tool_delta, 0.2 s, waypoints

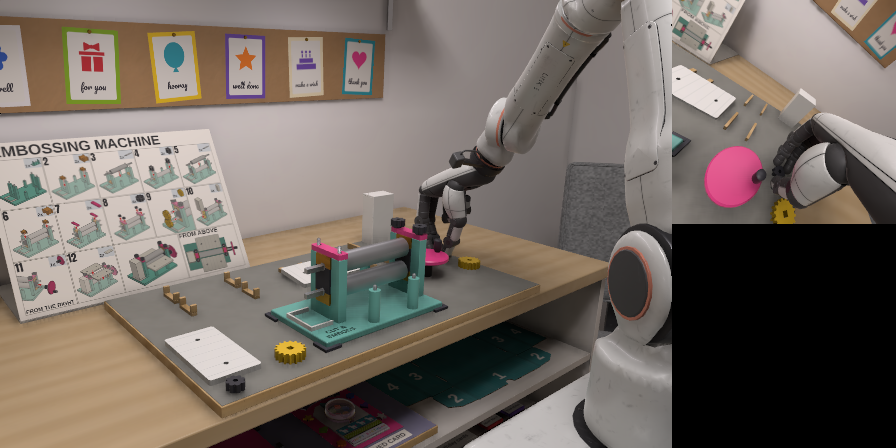R 214 365 1154, -2 100 2, -54 -2 84, 14, tips 22 48 176, 34 85 178, 9 82 178, -14 58 82, -31 58 74. Base. Camera 415, 0 27 96, 100 -2 0

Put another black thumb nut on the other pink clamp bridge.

R499501462500500484486t501511497i499495498m500495498r500500499l500501498
